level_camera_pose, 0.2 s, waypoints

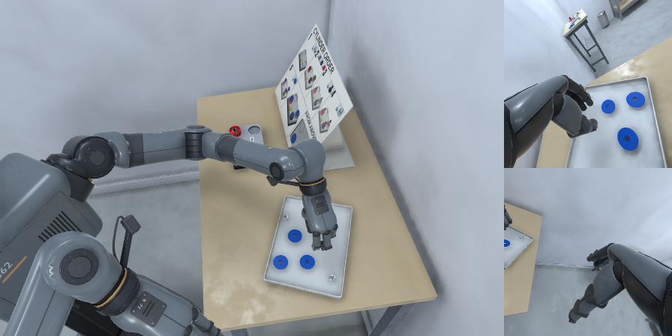R -166 606 160, 0 100 0, 89 0 -45, 96, tips 17 -13 122, 29 106 123, 6 107 125, -18 107 121. L 85 830 429, -1 100 0, -31 0 95, 28, tips 16 -25 123, 26 -69 124, 6 -69 125, -13 -40 67. Base. Camera 915, -7 78 62, 100 9 0
R459651290500600500589500455096t500500500i500500500m500500500r500500500 L521708357499600500469500595028t500500500i500500500m500500500r500500500 B500500500

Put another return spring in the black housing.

L527709346501600500478500598028t500499500m500501500
